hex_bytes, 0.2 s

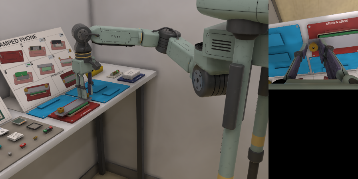R -207 457 1125, 0 100 0, -60 0 -80, 33. Base. Camera 1332, -1 37 93, 100 2 0

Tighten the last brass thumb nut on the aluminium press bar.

7FE7FA8077FD800A15D44800800800
